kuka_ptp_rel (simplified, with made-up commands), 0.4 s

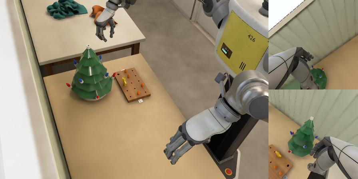R joints 5 102 -22 119 90 -36 21, 507 -498 234, -11 14 -98, 98 19 -8, 26, tips 15 30 134, 26 72 136, 7 72 136, -11 43 71. L joints 77 86 -52 112 -98 78 -133, 562 299 442, 0 0 -100, -100 0 0, 104, tips 9 10 133, 25 -112 135, 6 -113 135, -11 -113 131. Torso joints 799. Base. Camera 875 542 1059, -31 -59 -75, -91 41 6

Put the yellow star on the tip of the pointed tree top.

R: PTP_REL {A1 -4.82, A2 -12.73, A3 -2.30, A4 12.16, A5 -41.19, A6 -10.01, A7 31.57}
L: PTP_REL {A1 -0.24, A2 0.15, A3 -0.08, A4 0.27, A5 -0.14, A6 -0.31, A7 0.16}
SET_torso({t1 2.5})
